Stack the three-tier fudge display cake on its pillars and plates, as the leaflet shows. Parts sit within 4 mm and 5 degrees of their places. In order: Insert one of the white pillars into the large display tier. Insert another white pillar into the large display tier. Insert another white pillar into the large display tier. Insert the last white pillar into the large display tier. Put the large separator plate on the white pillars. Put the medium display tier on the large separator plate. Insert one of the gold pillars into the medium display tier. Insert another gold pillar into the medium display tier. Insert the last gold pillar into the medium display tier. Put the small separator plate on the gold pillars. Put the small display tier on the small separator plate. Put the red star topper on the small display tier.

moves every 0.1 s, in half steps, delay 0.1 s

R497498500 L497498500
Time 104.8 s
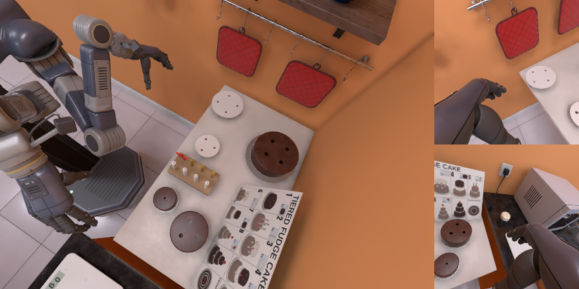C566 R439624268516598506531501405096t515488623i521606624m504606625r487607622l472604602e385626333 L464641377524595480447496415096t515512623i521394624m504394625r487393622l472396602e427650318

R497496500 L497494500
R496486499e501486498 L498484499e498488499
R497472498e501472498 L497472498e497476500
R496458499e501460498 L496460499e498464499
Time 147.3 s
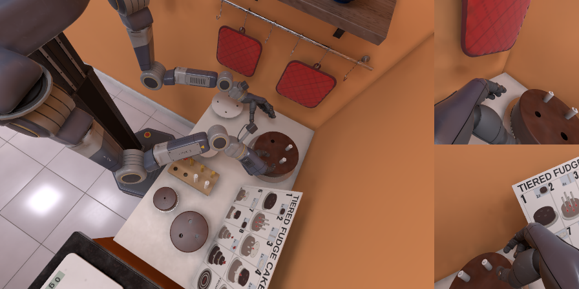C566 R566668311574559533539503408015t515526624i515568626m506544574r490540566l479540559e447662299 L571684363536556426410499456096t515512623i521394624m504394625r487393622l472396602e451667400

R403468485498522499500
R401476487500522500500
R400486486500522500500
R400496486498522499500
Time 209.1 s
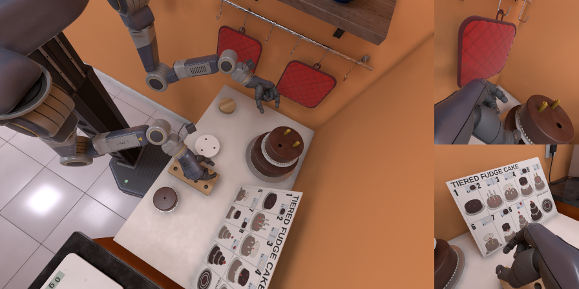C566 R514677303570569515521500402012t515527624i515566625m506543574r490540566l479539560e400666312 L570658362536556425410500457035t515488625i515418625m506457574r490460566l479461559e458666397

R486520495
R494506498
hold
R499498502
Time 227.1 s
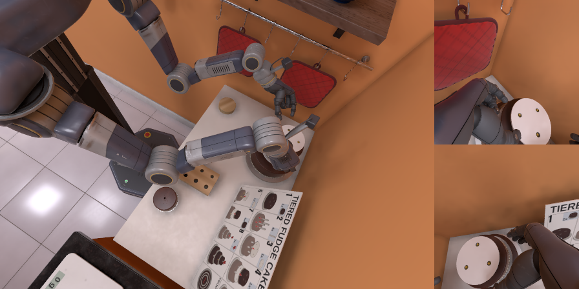C566 R572647314526573563557541428096t515488623i521606624m504607625r488607622l472604603e477637293 L580648349524560423414477455035t515488625i515418625m506457574r490460566l479461559e481655388

R407538466500492487500 L457540555505502471500
R407538466497492488500 L461536551504502472500
R409538467497490488500 L469526537503502480500
R408540469497490488500 L480518523503502487500
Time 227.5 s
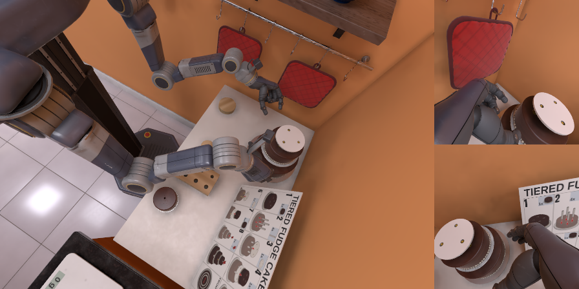C566 R552655307529572563564534431096t515488623i521606624m504607625r488607622l472604603e458654290 L571656360534557425410496456035t515488625i515418625m506457574r490460566l479461559e464665399

R407540466499492489500 L491508511
R407540466499492489500
R406540468499490489500
R408540469497490488500
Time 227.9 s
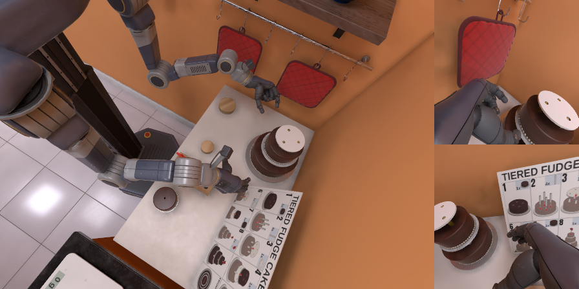C566 R535662301532570564571528435096t515488623i521606624m504607625r488607622l472604603e436665295 L570657362536556425410500457035t515488625i515418625m506457574r490460566l479461559e459666402

R408540469497490488500 L497500500
R406540468499490489500
R406540468499492489500
R408540469497492488500
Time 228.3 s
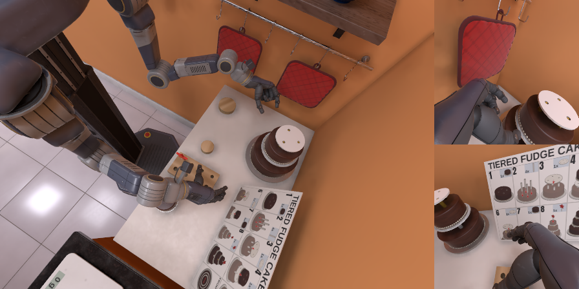C566 R512672293535567566578519440096t515488623i521606624m504607625r488607622l472604603e416668310 L570658362536556425410500457035t515488625i515418625m506457574r490460566l479461559e459666402

R408540469497490488500
R408538469497490488500
R406540468499490489500
R408540469499490489500
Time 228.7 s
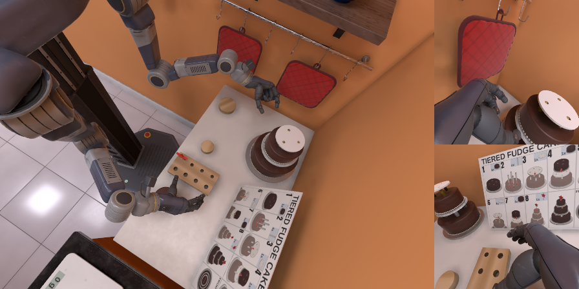C566 R492680286537564567583509445096t515488623i521606624m504607625r488607622l472604603e407666324 L570658362536556425410500457035t515488625i515418625m506457574r490460566l479461559e459666402

R409538470499490489500
R417534474497490490500
R438524479498492493500
R460516487499496494500
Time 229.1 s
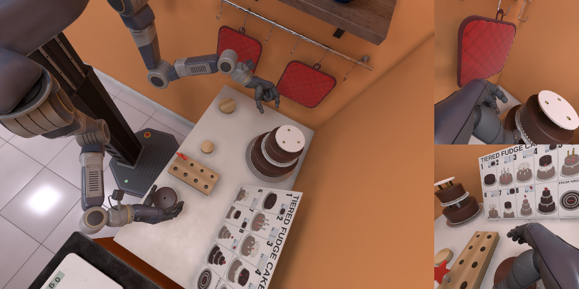C566 R474688280539562568586502450096t515488623i521606624m504607625r488607622l472604603e409665329 L570658362536556425410500457035t515488625i515418625m506457574r490460566l479461559e459666402

R479508494500498497500
hold
hold
hold
hold
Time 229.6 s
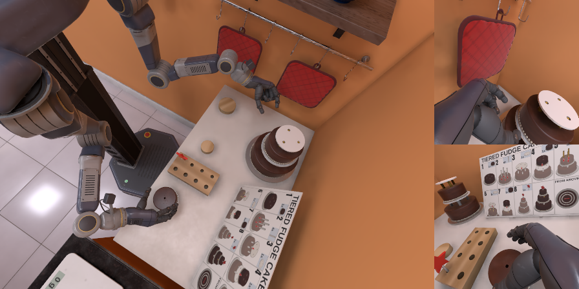C566 R470689278539562569587500451096t515488623i521606624m504607625r488607622l472604603e410665328 L570658362536556425410500457035t515488625i515418625m506457574r490460566l479461559e459666402

hold
R500500500
hold
hold
R499500502
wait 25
R499502502
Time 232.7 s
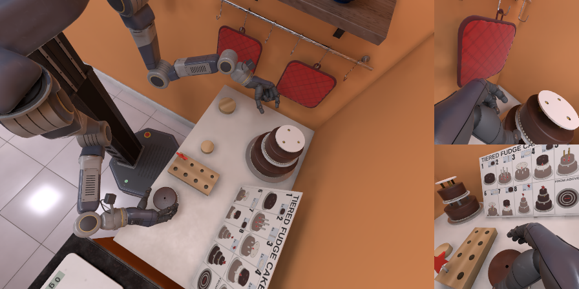C566 R471690278539562569587500451096t515488623i521606624m504607625r488607622l472604603e410665328 L570658362536556425410500457035t515488625i515418625m506457574r490460566l479461559e459666402

R502516504
R506530505
R505540504
R502542504t500508501i500492501m500496500r500496500l500497502
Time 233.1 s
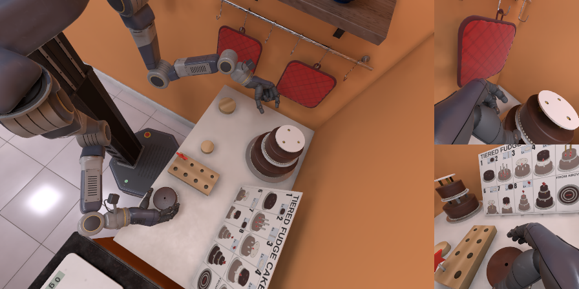C566 R472694279539561569587500451096t515488623i521606624m504607625r488607622l472604603e410665328 L570658362536556425410500457035t515488625i515418625m506457574r490460566l479461559e459666402

R500536503t500509501i500490501m500495500r500495500
R499526502m500495500l500496502
R497514500t500499500i500494500m500495500r500496500l500497502
Rt500498500i500499500m500495500r500496500
